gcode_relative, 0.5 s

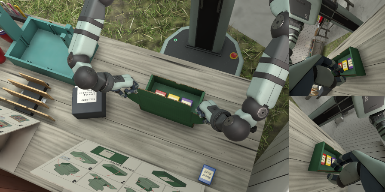R 573 -133 158, 18 25 -95, -79 62 1, 16, tips 13 23 104, 20 52 105, 5 52 105, -8 34 55. L 576 139 163, 17 -25 -95, 81 58 -1, 8, tips 13 -27 105, 20 -47 106, 6 -49 105, -8 -34 55. Base. Camera 880 149 1111, -30 -22 -93, -36 93 -10

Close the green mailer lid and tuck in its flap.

T1 G91 G1 X0.0 Y0.0 Z0.0 A0.0 B0.0 C0.0 S7.4
T1 M100 (thumb) 0.1 3.4 0.1
T1 M100 (index) 0.1 -7.5 0.2
T1 M100 (middle) 0.0 3.7 0.2
T2 G91 G1 X-0.3 Y-0.1 Z0.2 A0.0 B0.0 C0.0 S0.0
T2 M100 (thumb) 1.7 -14.8 -6.5
T2 M100 (index) -2.0 6.4 -4.0
T2 M100 (middle) -0.8 6.1 -4.4
T2 M100 (ring) 0.3 -0.2 -2.2
